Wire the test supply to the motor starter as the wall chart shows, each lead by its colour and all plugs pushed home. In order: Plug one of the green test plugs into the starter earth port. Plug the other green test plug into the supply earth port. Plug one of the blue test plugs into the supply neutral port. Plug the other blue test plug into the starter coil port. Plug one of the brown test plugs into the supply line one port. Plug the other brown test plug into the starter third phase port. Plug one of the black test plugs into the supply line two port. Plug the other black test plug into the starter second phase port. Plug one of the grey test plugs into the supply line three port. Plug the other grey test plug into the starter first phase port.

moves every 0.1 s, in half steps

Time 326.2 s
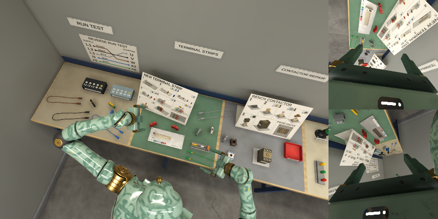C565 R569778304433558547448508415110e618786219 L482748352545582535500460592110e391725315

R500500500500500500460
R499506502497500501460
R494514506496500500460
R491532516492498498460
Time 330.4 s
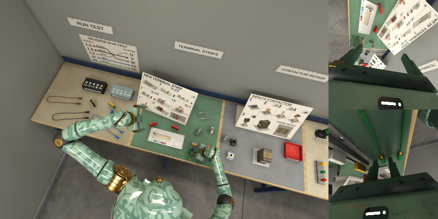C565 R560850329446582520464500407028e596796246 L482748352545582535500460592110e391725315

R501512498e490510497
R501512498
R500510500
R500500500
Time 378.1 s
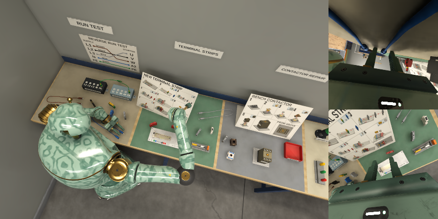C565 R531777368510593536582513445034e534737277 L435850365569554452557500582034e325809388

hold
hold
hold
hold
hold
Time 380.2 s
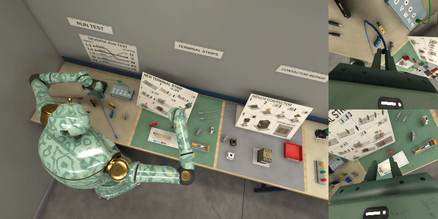C565 R531777368510593536582513445034e534737277 L404805414533594490593470520012e314762417

L425502600545530513500
L428510602546532512500
L430520603548534513500
L435528601551534514500
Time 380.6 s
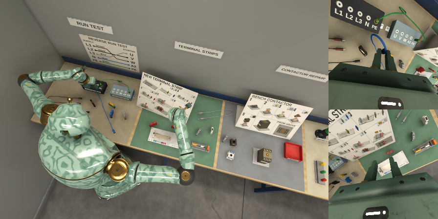C565 R531777368510593536582513445034e533737277 L387808439524595520596479484012e304754411

L443542599556536515500
L454552593556538515500
L472556571544530511500
L489556549528520506500
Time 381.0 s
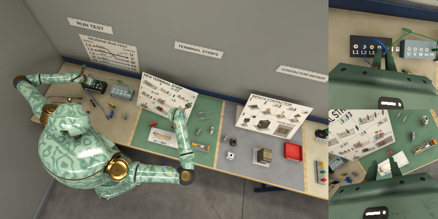C565 R531777368510593536582513445034e534737277 L379819456524586546591497458012e300752407

L498544529516510504500
L503530515
L503520506
L503512504
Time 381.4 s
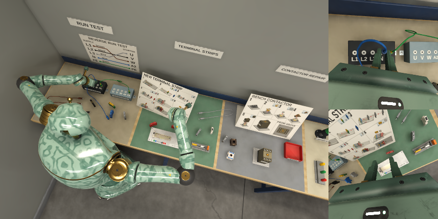C565 R531777368510593536582513445034e534737277 L380825460524584549590501455012e302756408

hold
hold
hold
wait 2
L498508499
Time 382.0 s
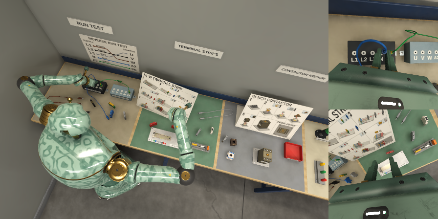C565 R531777368510593536582513445034e534737277 L380825460524584549589501455012e302756408

L498516499
L498524499
L498526499
L498526499
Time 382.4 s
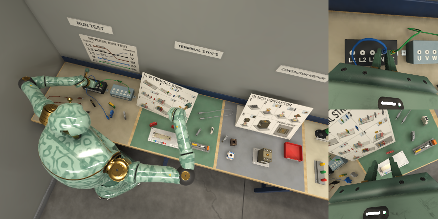C565 R531777368510593536582513445034e534737277 L380831460524584549589501455012e302758409

L498522499
L500518500
L500514500
L500508500
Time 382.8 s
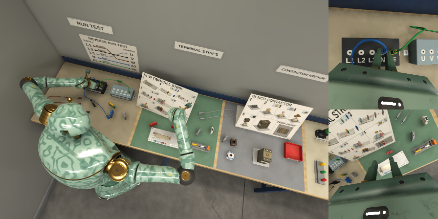C565 R531777368510593536582513445034e534737277 L379834460524584549589501455012e303760409

hold
hold
L500512500
L498522499
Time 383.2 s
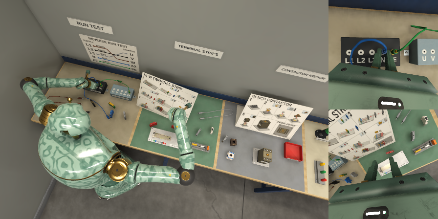C565 R531777368510593536582513445034e534737277 L379836460524583550589501455012e304761409

L498528499
L498532499
hold
hold
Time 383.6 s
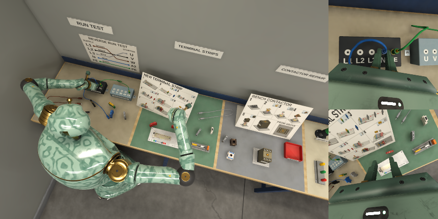C565 R531777367510593537582513445034e533737277 L379837460525582551590500455012e304762409

L500516500
L500508500
L500506500
hold
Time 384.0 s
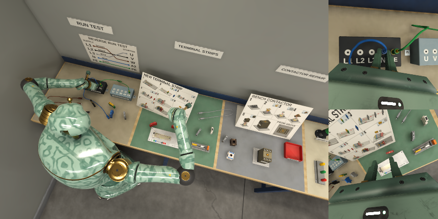C565 R531777368510593536582513445034e534737277 L379837460525583550589501455012e304761409

hold
L500500500500500500500
hold
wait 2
L500500500500500500510
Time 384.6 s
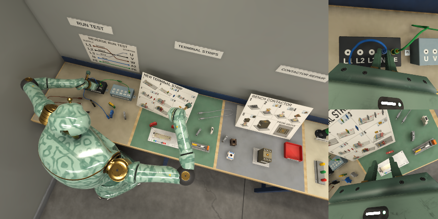C565 R531777368510593536582513445034e534737277 L379837460525583550589501455012e304761409

L500500500500500500509
hold
hold
L499498497
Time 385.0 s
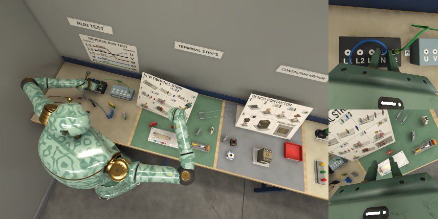C565 R531777368510593536582513445034e534737277 L379837460525583550589501455021e304761409

L497494496497500501500
L495486493
L493476487
L492470482
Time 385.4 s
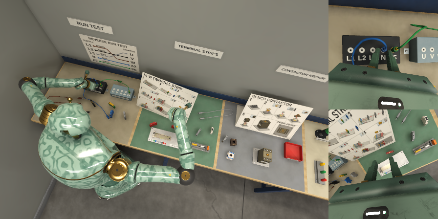C565 R531777368510593536582513445034e534737277 L379834458524584549589500455021e302759408

L493468480
L492460473497498501500
L492442457491494500500
L495430438480488498507
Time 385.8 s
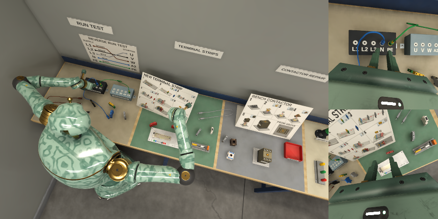C565 R531777368510593536582513445034e534737277 L377823450523586546591498458025e299752406

L505430425465478497500
L516438413454470497500
L529450406446466498500
L538466402442464498500
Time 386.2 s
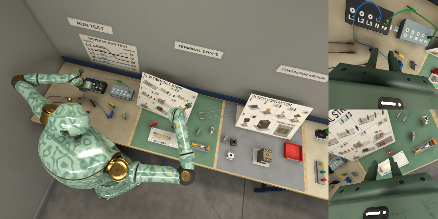C565 R531777368510593536582513445034e534737277 L381810431518597518597486483028e299750406

L546484400440462497500
L552502401440462497500
L556520405442462498500
L556538410440462497500
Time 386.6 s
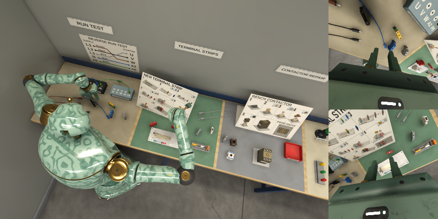C565 R531777368510593536582513445034e534737277 L392812410520596481597484518028e307759413

L553556420441464495500
L545570434445464497500
L536580447449466497500
L527578463456472497500
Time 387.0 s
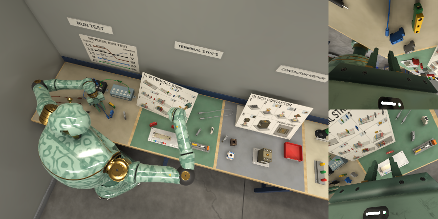C565 R531777368510593536582513445034e534737277 L401828397530582451589495546028e313772413

L517560477471480498500
L508538489485488499500
L502516496
hold
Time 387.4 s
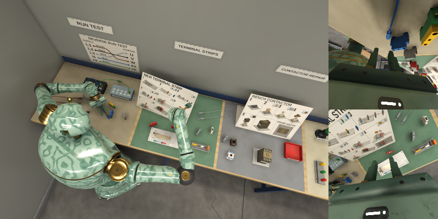C565 R531777368510593536582513445034e534737277 L403835395535576445585499553028e314778411

hold
L500502500500490500500
L499506502498478499500
L497514501498472499500
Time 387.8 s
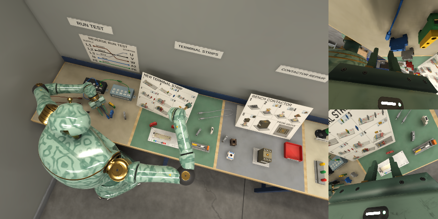C565 R531777368510593536582513445034e534737277 L403836395541575448579500561028e312778409

L497520501498470499500
L498526504498472499500
L499528502500478500500
L500526500500486500500
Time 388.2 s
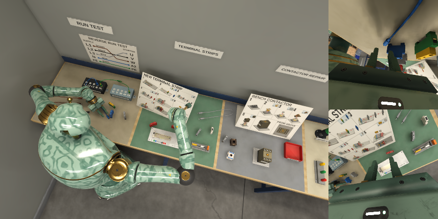C565 R531777368510593536582513445034e534737277 L402841396550575456566500575028e307777406

L500520500500492500500
L498514499
L498508499
L500504500
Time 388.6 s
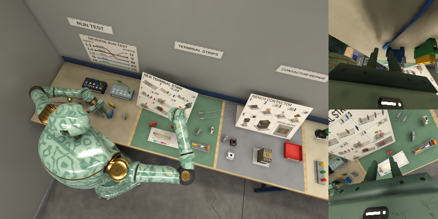C565 R531777368510593536582513445034e534737277 L402844396551575457565500576028e307778405

hold
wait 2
L501502498500502500500
L503508499500504500500
L505510498500504500500
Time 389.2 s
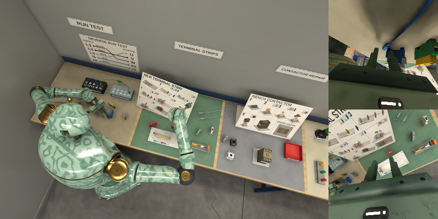C565 R531777368510593536582513445034e534737277 L403845395550575456566500575028e308779405

L505508498500504500500
L505508498
L504510497
L502510496
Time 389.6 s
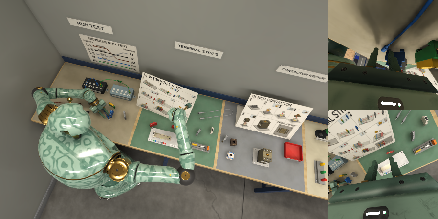C565 R531777368510593536582513445034e534737277 L404847395549575455567500574028e310782405

L502510496
L504510497
L502510496
L501510498
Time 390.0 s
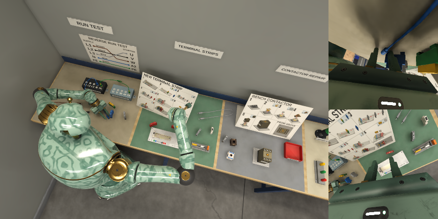C565 R531777368510593536582513445034e534737277 L405850395549574455567500574028e311783405

L500510500
L500510500
L500500500
hold
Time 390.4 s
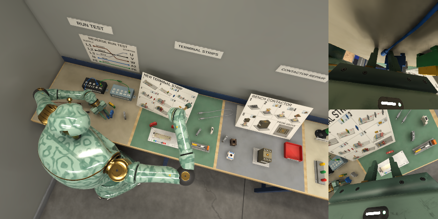C565 R531777368510593536582513445034e534737277 L405850395550574455567500574028e311784405

hold
hold
hold
hold
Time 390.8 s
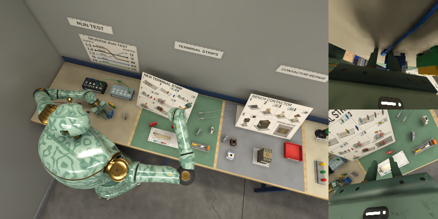C565 R531777368510593536582513445034e534737277 L405850395549574455567500574028e311784405

L498500499500500500472
hold
hold
L500498500
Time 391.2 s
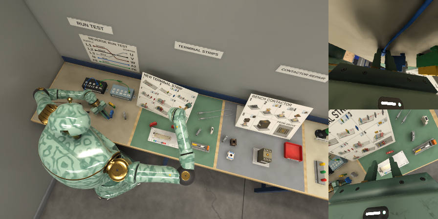C565 R531777368510593536582513445034e534737277 L405850395550574455567500574012e311784405

hold
hold
hold
L493492505
L485482515
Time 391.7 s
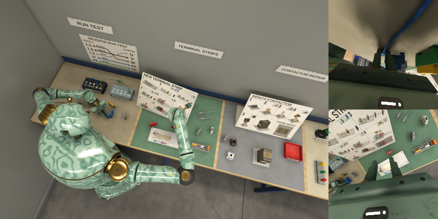C565 R531777368510593536582513445034e534737277 L403849396549575455567500574012e310783405

L477468526
L474456538501502498500
L493438551505506496500
L518424558512510495500
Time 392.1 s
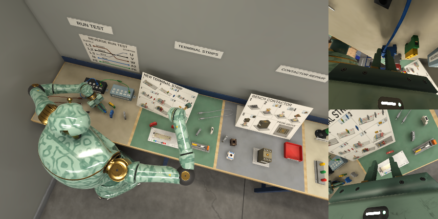C565 R531777368510593536582513445034e534737277 L401838405550575456569497572012e307775407

L540416561525518491500
L552416558538528484500
L553418557548534483500
L553424554554538481500
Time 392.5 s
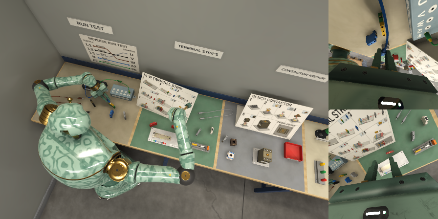C565 R531777368510593536582513445034e534737277 L411820418550581469581470550012e313773413

L552430551554540481500
L550436546554540484500
L548444542555540487500
L547450539555540487500
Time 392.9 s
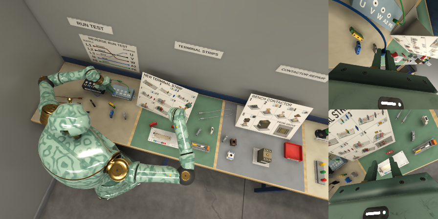C565 R531777368510593536582513445034e533737277 L422806428552584488585448506012e322771419

L546456537554540489500
L544462533555542491500
L543468530557542492500
L540476527557540492500
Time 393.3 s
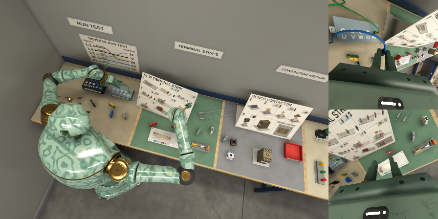C565 R531777368510593536582513445034e533737277 L432799435557582506576450458012e329769423

L538484523557540495500
L534490521557540497500
L531498519557538499500
L527508517557536499500
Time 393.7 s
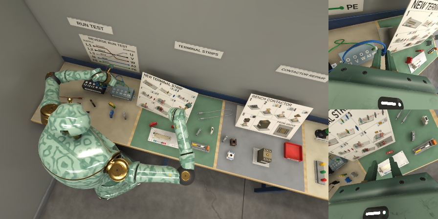C565 R531777368510593536582513445034e534737277 L439798439563574523557476421012e333768425

L524522518555534500500
L520540518546530500500e501506498
L504570518527518501500
L487592516
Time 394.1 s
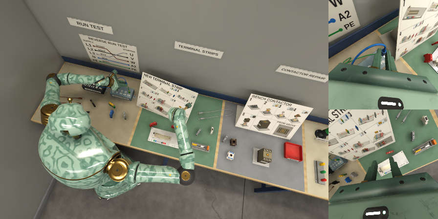C565 R531777368510593536582513445034e534737277 L443807443567567531542500409012e333770424

L478588511
L477566505
L478544502
L483530502
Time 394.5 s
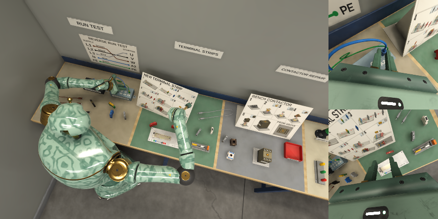C565 R531777368510593536582513445034e534737277 L438822445567567531542500409012e329776421

L490520501
L493512501
L497504501
hold
hold
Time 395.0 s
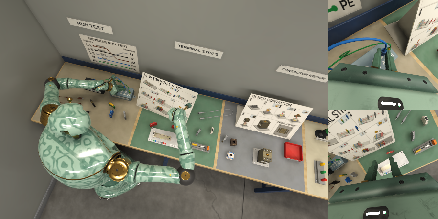C565 R531777368510593536582513445034e534737277 L437825445567567531542500409012e328776420

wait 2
L500506500
L500512500
L500516500
L498518499
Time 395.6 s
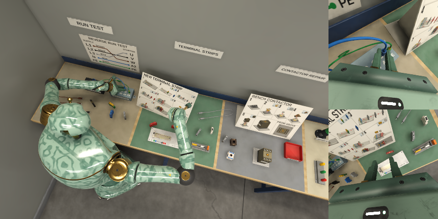C565 R531777368510593536582513445034e534737277 L437828445567568531542500409012e329778420

L498518499
L500516500
L500516500
L499514497
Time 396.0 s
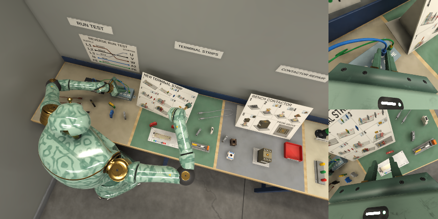C565 R531777368510593536582513445034e534737277 L437831446567567531542500409012e329779419

L499508497
L501502498500500500500
hold
hold
L499512497
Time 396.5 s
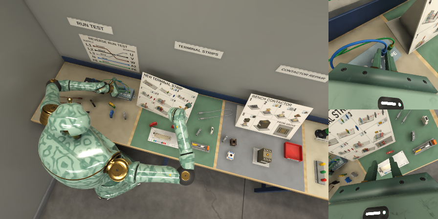C565 R531777368510593536582513445034e534737277 L437832445567567532542500409012e329780419

L499524497
L498530499
L498534499
L500532500
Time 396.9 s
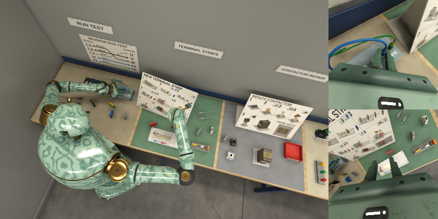C565 R531777367510593537582513445034e533737277 L437835445568566532542501409012e329782418

L500524500
L500516500
L500508500
L500506500
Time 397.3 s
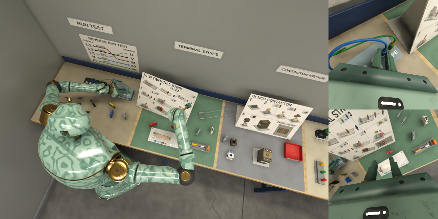C565 R531777368510593536582513445034e534737277 L437835445568566532542500409012e329782418

hold
hold
L500500500500500500500
hold
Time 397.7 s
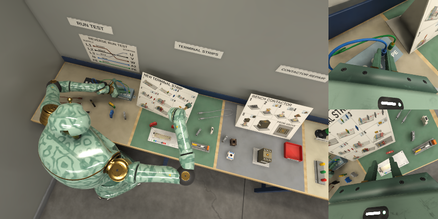C565 R531777368510593536582513445034e534737277 L437835445568566532542500409012e329781418

hold
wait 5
L498498499500500500510
L498498499500500500509
hold
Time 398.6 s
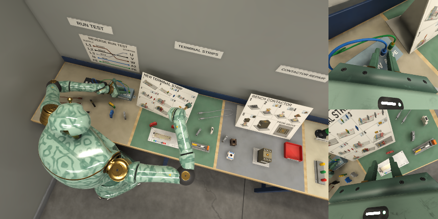C565 R531777368510593536582513445034e534737277 L437835445568566532542500409021e329781418

L500500500
L500500500
L496498498499500502500
L491492495
L484484491
